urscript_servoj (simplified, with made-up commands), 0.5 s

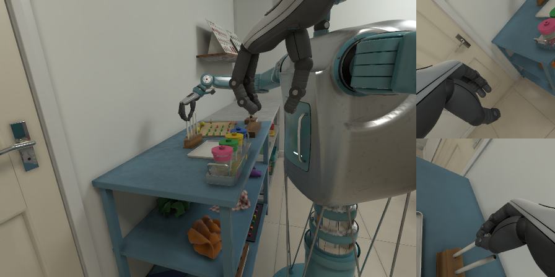R joints 31 76 -14 88 95 -57 -28, 522 -488 159, 13 5 -99, 90 41 14, 0, tips 16 41 124, 21 53 125, 4 55 126. L joints 102 106 -52 137 117 -80 8, 299 337 331, 0 0 -100, -87 50 0, 34, tips 15 -22 124, 21 -71 125, 5 -72 126. Torso joints 272. Base. Camera 382 656 378, 3 -96 -28, -100 -1 -7
right: servoj([0.5395, 1.3226, -0.2406, 1.5295, 1.6650, -0.9958, -0.4813])
right: rq_move(255)
right: set_thumb([0.016, 0.041, 0.124])
right: set_index([0.021, 0.053, 0.125])
right: set_middle([0.004, 0.055, 0.126])
left: servoj([1.7809, 1.8473, -0.9039, 2.3993, 2.0357, -1.4038, 0.1483])
left: rq_move(164)
left: set_thumb([0.015, -0.022, 0.124])
left: set_index([0.021, -0.071, 0.125])
left: set_middle([0.005, -0.072, 0.126])
set_torso([0.272])
set_base([0.000, 0.000, 0.0000])

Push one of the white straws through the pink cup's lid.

right: servoj([0.6506, 1.3674, -0.2145, 1.6545, 1.6975, -1.1397, -0.4015])
right: set_thumb([0.016, 0.045, 0.123])
right: set_index([0.021, 0.052, 0.124])
right: set_middle([0.004, 0.052, 0.125])
left: servoj([1.7813, 1.8488, -0.9044, 2.3995, 2.0364, -1.4033, 0.1471])
left: rq_move(165)
left: set_thumb([0.015, -0.023, 0.124])
left: set_index([0.021, -0.071, 0.126])
set_base([0.000, 0.000, -0.0002])
